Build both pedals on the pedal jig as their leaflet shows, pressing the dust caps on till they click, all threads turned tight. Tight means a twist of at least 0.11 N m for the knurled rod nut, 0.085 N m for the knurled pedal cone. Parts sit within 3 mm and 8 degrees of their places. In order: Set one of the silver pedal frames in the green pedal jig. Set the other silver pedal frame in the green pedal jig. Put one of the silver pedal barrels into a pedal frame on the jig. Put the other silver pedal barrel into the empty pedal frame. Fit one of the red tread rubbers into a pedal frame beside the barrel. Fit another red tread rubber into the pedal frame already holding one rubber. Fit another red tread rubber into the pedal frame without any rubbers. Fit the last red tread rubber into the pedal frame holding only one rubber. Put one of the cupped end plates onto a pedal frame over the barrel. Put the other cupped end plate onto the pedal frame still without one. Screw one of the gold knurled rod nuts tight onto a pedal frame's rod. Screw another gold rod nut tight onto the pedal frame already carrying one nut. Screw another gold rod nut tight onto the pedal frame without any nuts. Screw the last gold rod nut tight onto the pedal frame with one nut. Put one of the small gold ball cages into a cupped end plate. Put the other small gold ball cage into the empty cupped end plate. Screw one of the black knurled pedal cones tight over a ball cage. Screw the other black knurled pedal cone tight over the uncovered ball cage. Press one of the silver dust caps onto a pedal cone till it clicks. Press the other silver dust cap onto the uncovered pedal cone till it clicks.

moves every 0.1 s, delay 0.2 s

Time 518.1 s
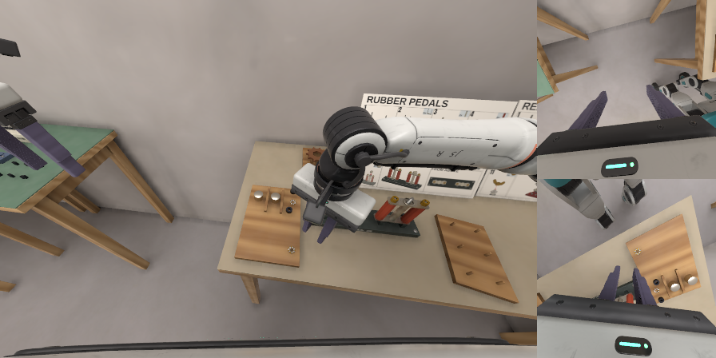C549 R527600297501600500422501562030e601535296 L387568319500600500598500481092e373506245 E499548

R494515499500496501500
R499507500
hold
hold
R500500501
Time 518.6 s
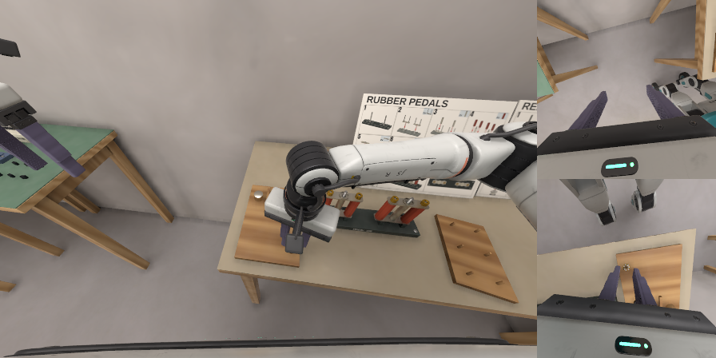C549 R518609295500600500409500542030e592540300 L387568319500600500598500481092e373507245 E499548

hold
hold
R500504500
R500509500
R500514500
R500516500
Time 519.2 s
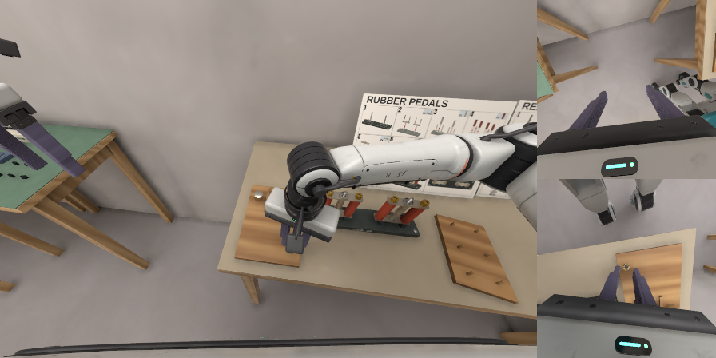C549 R518611295500600500409500542030e593541300 L387568319500600500598500481092e373507245 E499548

R500514501
R500509501
R500505500
R500503499
R500502500
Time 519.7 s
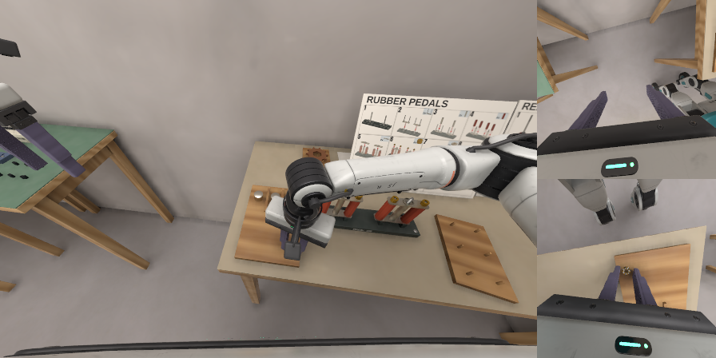C549 R518617296500600500409500542030e592544299 L387568319500600500598500481092e373507245 E499548

hold
R500500500
hold
hold
hold
R500500500500500500470
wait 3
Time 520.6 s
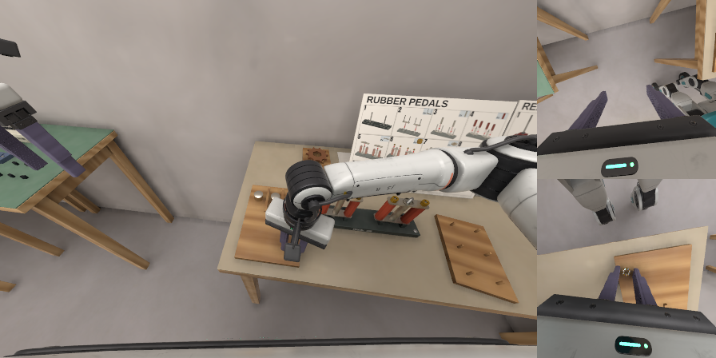C549 R518618296500600500409500542030e592545299 L387568319500600500598500481092e373507245 E499548

hold
hold
R500494500
R500484500500501500500
R506472505500505500500
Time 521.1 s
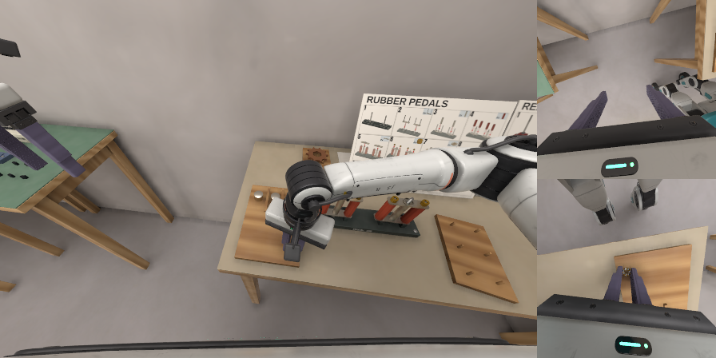C549 R518618296500600500409500542019e592545299 L387568319500600500598500481092e373507245 E499548

R517462513500511500500
R527458520500516500500
R535460526500518499500
R540464530500518499500
R543467532500518500500
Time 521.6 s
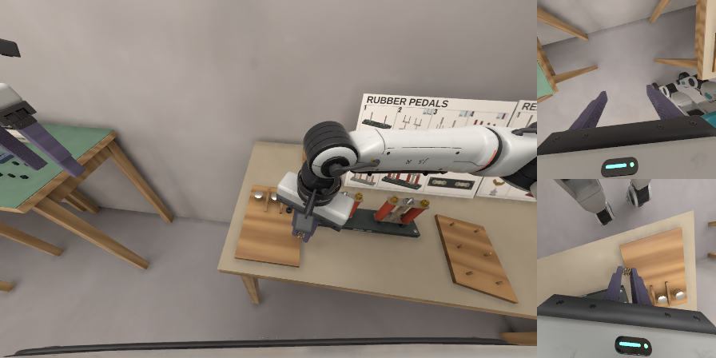C549 R524602301499600500417499556019e600536297 L387568319500600500598500481092e373507245 E499548

R542472532500518500500e524485481
R538478529500518499500
R530487522500515499500
R519497514500509499500
R510503507500504499500
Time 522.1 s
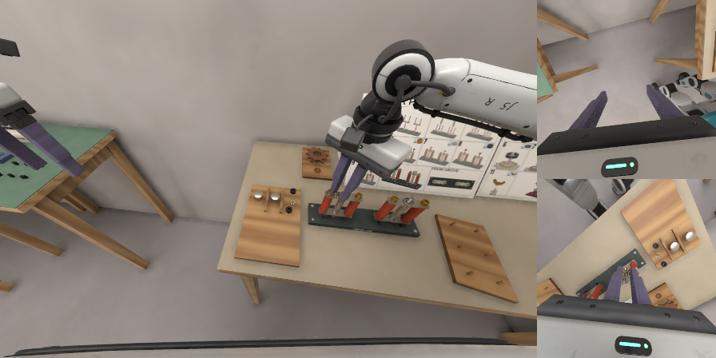C549 R547584318500600500441500581019e614528287 L387567319500600500598500481092e373507245 E499548

R503505503501502500500
hold
R500502500
hold
hold
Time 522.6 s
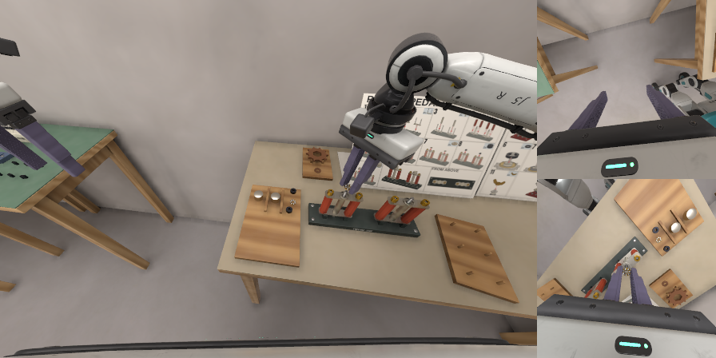C549 R552585322500600500449500586019e616528285 L387567319500600500598500481092e373507245 E499548

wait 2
R499502500
R499504500499500500500
R500506500
R500507500
R500507500
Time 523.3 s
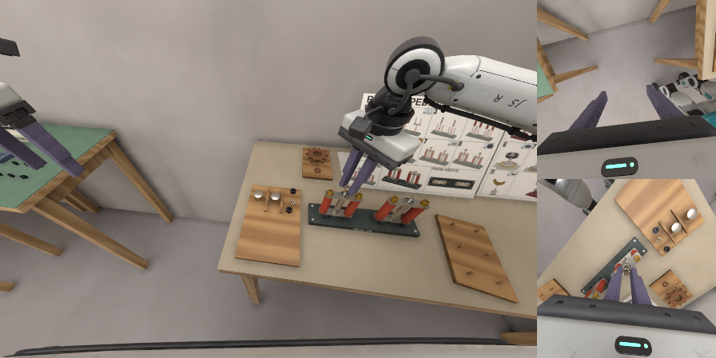C549 R552586322500600500449500586019e616529285 L387567319500600500598500481092e373507245 E499548

R500506500
hold
hold
R500500500
hold
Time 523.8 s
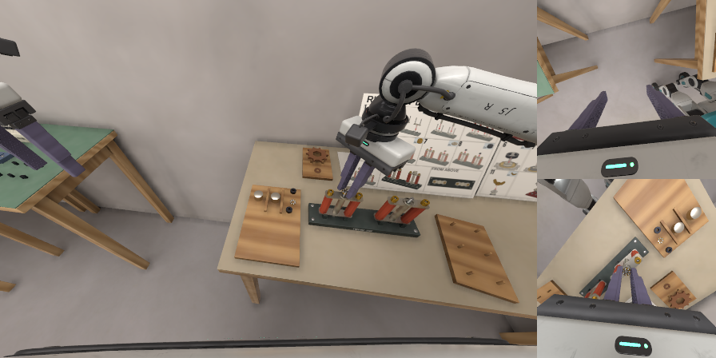C549 R552589322500600500449500586019e616530285 L387567319500600500598500481092e373507245 E499548

hold
R500502500
R500505500
R500505500
R500504500
R500503500
R500503500
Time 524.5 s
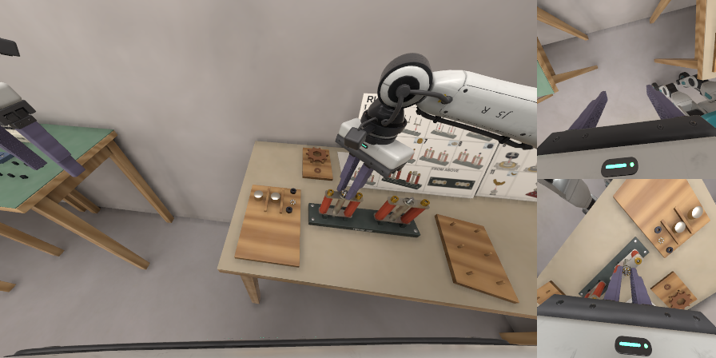C549 R552590322500600500449500586019e617531285 L387567319500600500598500481092e373507245 E499548

hold
R500502500
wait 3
R501501501
R500501501
R499501501
hold
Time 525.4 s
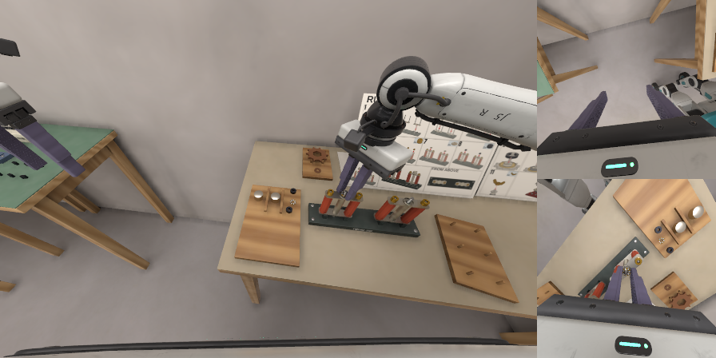C549 R552591322500600499449500586019e617531285 L387567319500600500598500481092e373507246 E499548

R498501500
R499501499
hold
R501501499
hold
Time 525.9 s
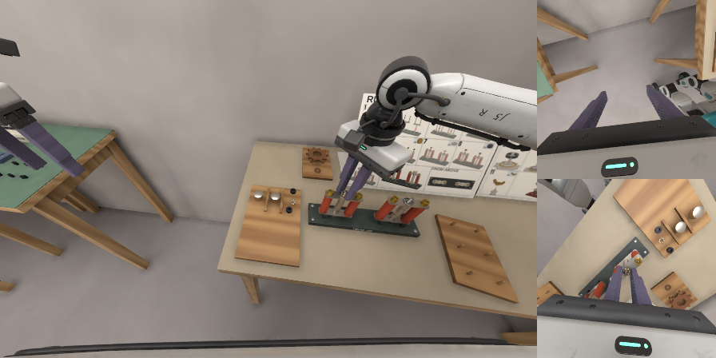C549 R552591322500600500449500586019e616531285 L387567319500600500598500481092e373507245 E499548

R502501500
R501500501
R501500502
R500500502
R500500501
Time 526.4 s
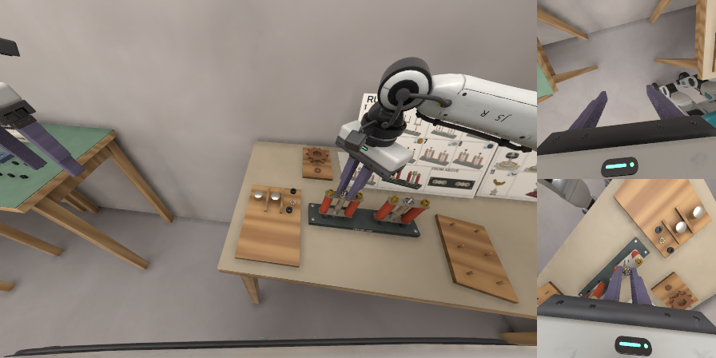C549 R552591322500600499449500586019e617531284 L387567319500600500598500481092e373507245 E499548

R499501500
hold
hold
hold
R500500500500500500511
hold
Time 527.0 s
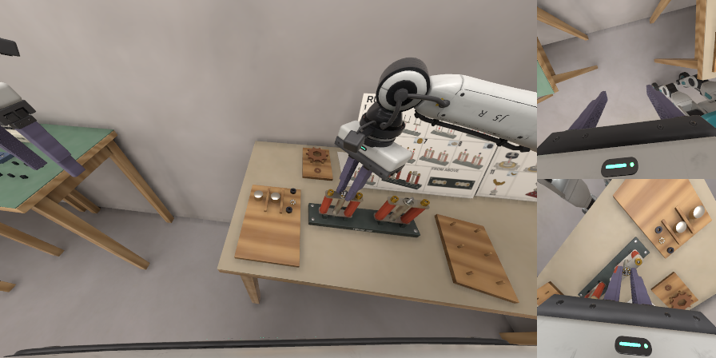C549 R552592322500600500449500586019e617531285 L387567319500600500598500481092e373507245 E499548

hold
hold
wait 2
R500494500
R499481501
R492474503
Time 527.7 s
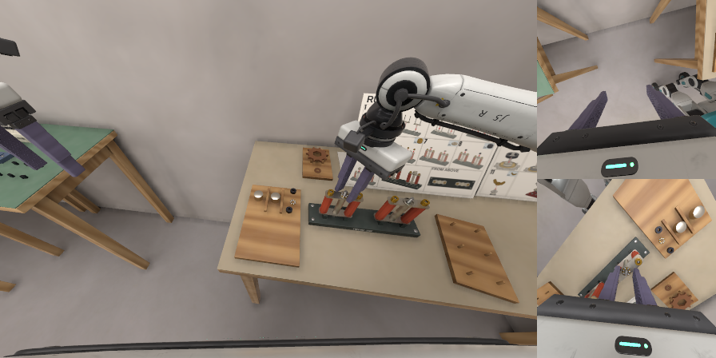C549 R552591322500600499449500586030e617531285 L387567319500600500598500481092e373507245 E499548

R482475507
R469486512
R456502518
R452519519
R455533518501500500500
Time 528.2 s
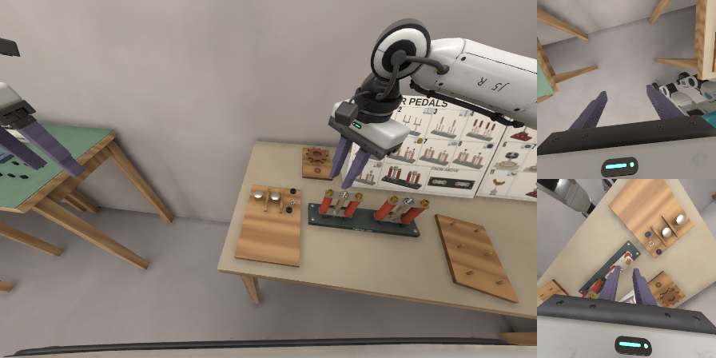C549 R541581326500600499449500586030e604527294 L387567319500600500598500481092e373507246 E499548

R465543514e470516515
R476547510e481518508
R487543506
R495533502
R499520501
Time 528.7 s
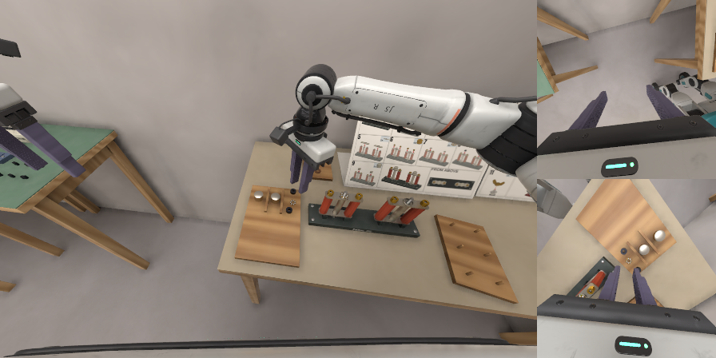C549 R523599333501600499449501586030e590533301 L387568319500600500598500481092e373507245 E499548

R500510500
hold
hold
hold
R502504500
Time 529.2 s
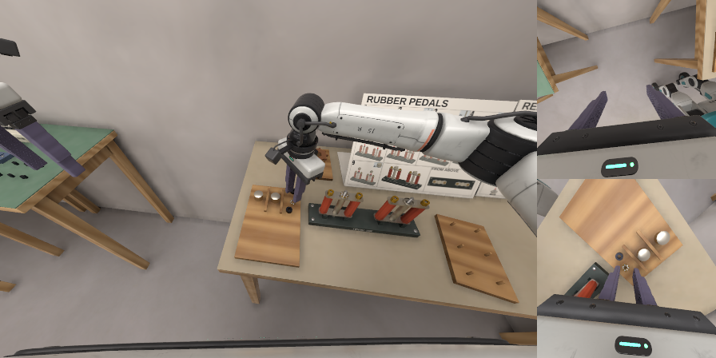C549 R521609334500600500449500586030e589538301 L387567319500600500598500481092e373507245 E499548

R503508500
R502513499
R501516500
R500515500
R500510500
R500506500
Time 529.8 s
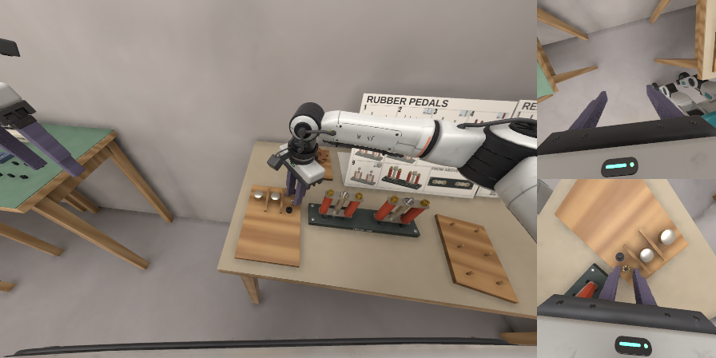C549 R522615334500600500449500586030e589541301 L387567319500600500598500481092e373507245 E499548

R500503500
hold
hold
R500500500500500500470
hold
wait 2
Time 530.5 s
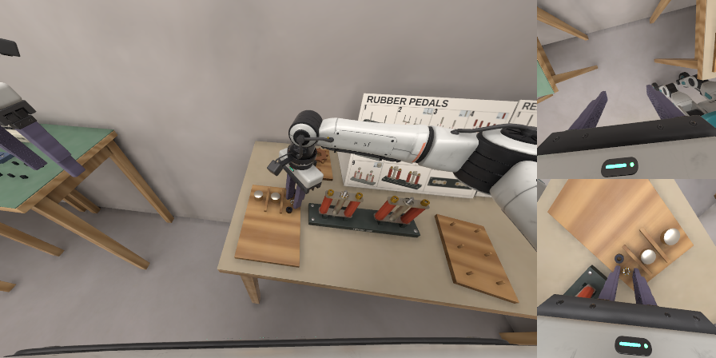C549 R522618334500600500449500586030e589542301 L387567319500600500598500481092e373507245 E499548

hold
hold
R500499500
R501492500
R503484501
R513480505500502500500
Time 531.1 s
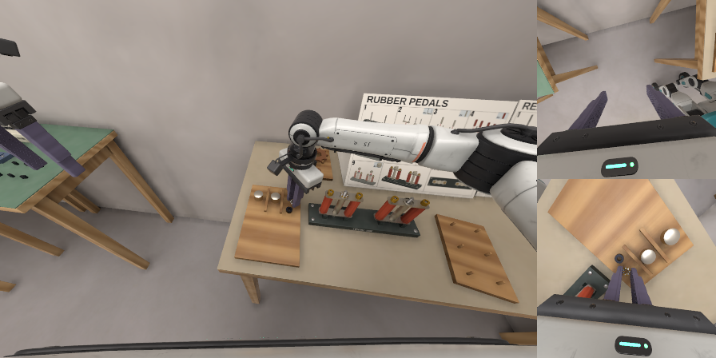C549 R522616334500600500449500586019e589542301 L387567319500600500598500481092e373507245 E499548

R526478510500505500500
R539476512500506500500
R547476512500507500500
R550476508499508500500
R552477503499507499500
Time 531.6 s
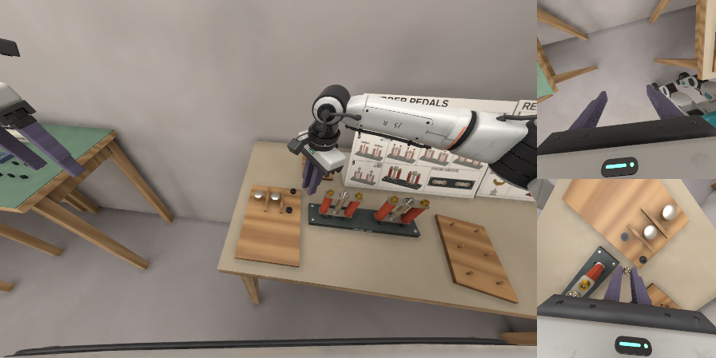C549 R536605338500600501456499590019e597537298 L387567319500600500598500481092e373507245 E499548

R552478497500507499500
R551478491500508500500
R550479484500508500500
R549480478500507499500
R546481472499507499500e529492464
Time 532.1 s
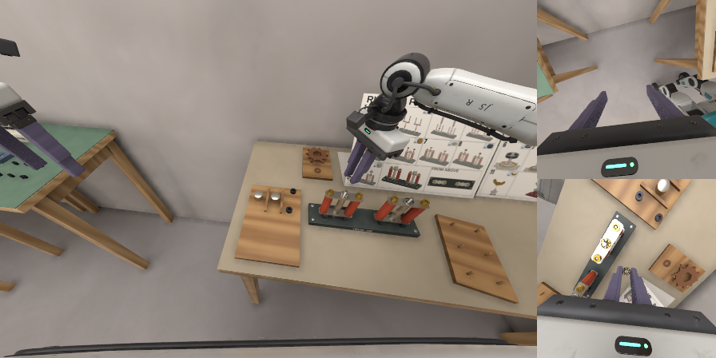C549 R565593337499600500470499595019e616532286 L387567319500600500598500481092e373507245 E499548

R542483469499507500500
R535487469499507500500
R528491472499506500500
R518497480499504499500
R509503489
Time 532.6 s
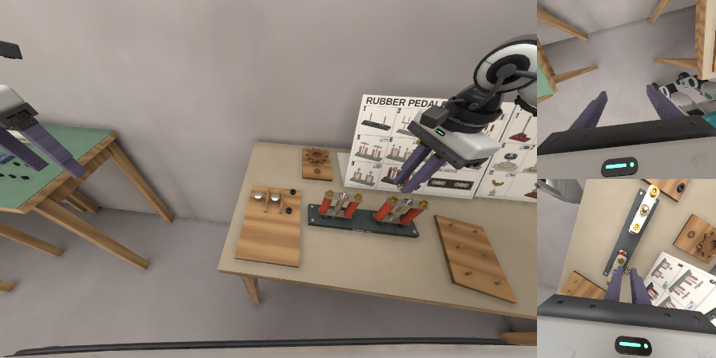C549 R588584322500600501483499599019e632530265 L387568319500600500598500481092e373507246 E499548

R504505495499501500500
R501504499
R500503500
hold
hold
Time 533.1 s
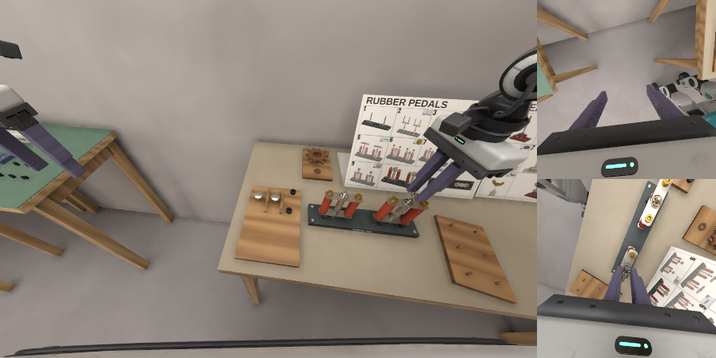C549 R592585317500600500486500599019e635531258 L387568319500600500598500481092e373507245 E499548

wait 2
R501502501
R501504501
R501506500
R500507500
R500507500
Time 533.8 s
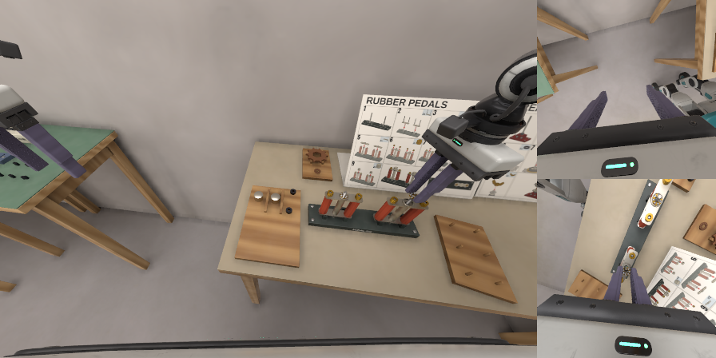C549 R592587318500600500486500599019e635531258 L387568319500600500598500481092e373507245 E499548

R500506500
R500505500
hold
hold
R500502500
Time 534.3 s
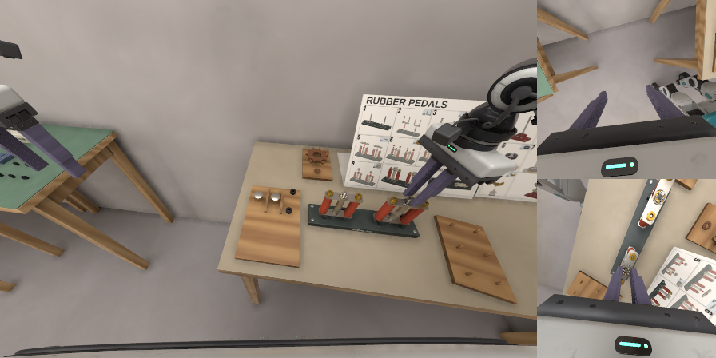C549 R592590317500600500486500599019e636532257 L387568319500600500598500481092e373507245 E499548

R500504500
R500505500
R500504500
R500504500
R500503500
hold
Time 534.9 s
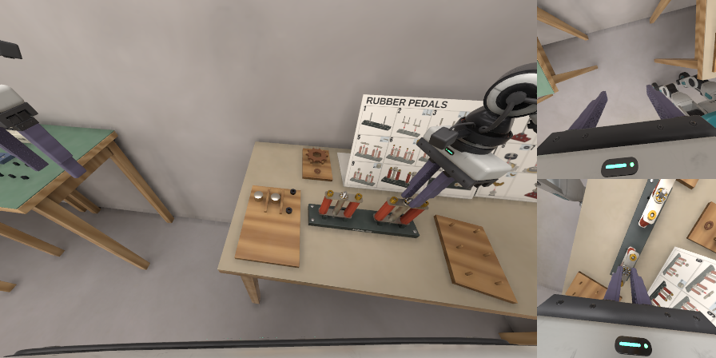C549 R592592317500600500486500599019e636532257 L387568319500600500598500481092e373507245 E499548

hold
R500502501500500500500
R501502502
R500502502
R499502502
R499502501
R498502500
R499502499
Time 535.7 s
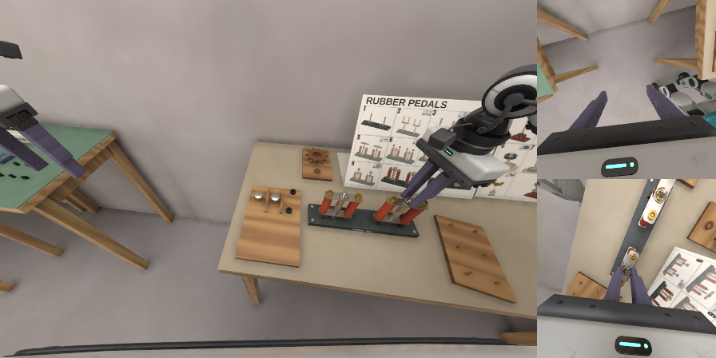C549 R592592318500600500486500599019e636532257 L387568319500600500598500481092e373507246 E499548

hold
R500502499
R501502499
R502502500
hold
